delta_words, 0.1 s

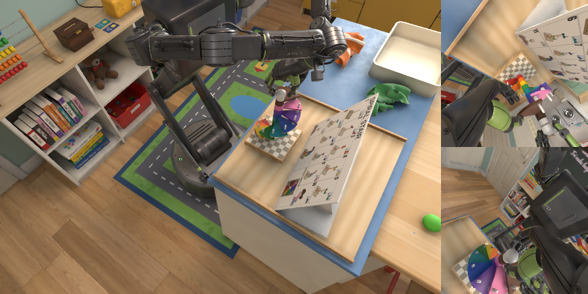R 157 672 637, 0 100 0, -95 0 30, 38, tips 15 20 124, 24 73 125, 6 73 125, -10 40 66, -21 39 60. L 208 728 731, -64 0 -77, 0 -100 0, 29, tips 15 -25 125, 24 -69 126, 6 -69 125, -10 -40 66, -21 -39 60. Base. Camera 1713, -5 84 54, 100 6 0

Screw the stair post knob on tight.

R away 1 cw 1 close 13t500511500i500489500m500489500r500500500l500500500 L right 0 open 1t500500500i500500500m499500500r500500500l500500500 B500500500
